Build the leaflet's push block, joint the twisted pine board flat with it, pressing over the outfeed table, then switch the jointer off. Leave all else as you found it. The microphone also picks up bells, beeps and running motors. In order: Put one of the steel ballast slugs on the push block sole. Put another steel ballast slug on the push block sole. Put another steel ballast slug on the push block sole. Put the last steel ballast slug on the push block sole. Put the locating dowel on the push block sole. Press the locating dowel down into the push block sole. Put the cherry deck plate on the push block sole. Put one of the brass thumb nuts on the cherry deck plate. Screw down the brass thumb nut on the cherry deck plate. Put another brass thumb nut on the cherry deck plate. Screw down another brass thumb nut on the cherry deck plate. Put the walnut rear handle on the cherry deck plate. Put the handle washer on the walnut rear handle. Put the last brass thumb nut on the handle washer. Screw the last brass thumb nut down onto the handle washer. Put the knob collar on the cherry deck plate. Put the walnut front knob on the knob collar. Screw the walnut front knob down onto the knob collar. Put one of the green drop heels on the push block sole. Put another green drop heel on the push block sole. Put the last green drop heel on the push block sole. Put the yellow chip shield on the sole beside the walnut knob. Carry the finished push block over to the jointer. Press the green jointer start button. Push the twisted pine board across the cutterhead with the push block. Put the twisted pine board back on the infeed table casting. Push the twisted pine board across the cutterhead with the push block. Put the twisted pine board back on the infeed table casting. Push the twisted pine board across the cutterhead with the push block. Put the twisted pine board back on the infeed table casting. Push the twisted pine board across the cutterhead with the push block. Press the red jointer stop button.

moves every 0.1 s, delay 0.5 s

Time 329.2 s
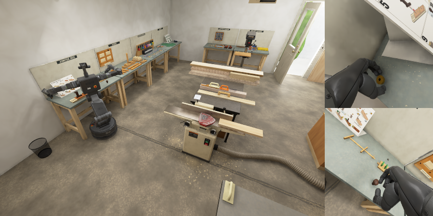C536 R221803943500600499408500539006t518532606i518562608m506543574r490540566l478539559e303760886 L000853818500600500542500409037t515479624i524427625m506427625r490460566l478461560e065784758

Lt500497500i500505500m500505500
Lt500497500i500505500m500505500
Lt500496500i500505500m500505500
Lt499500500i500501500m500501500
Lt500494499i499502499m500502499r500500499l501500499
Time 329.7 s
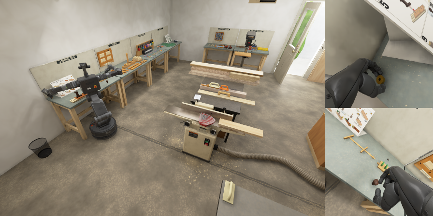C536 R221803943500600499408500539006t518532606i518562608m506543574r490540566l478539559e303760886 L000852818500600500542500409028t515475624i524432625m506432625r490460566l478461560e065784758

Lt501487496i499504498m500504497r500500497l501500497
Lt502483495i499507498m499507497
Lt502485496r500500497l501500497
Li499508498m499508497r500500497l501499497
hold
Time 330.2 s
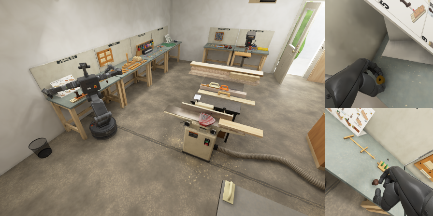C536 R221803943500600499408500539006t518532606i518562608m506543574r490540566l478539559e303760886 L000852818500600500542500409022t515474625i524437626m507436626r490460566l478461560e065784758

Lr500500497l500500498
Lr500500497l500500498
hold
hold
Lr500499498l500499498
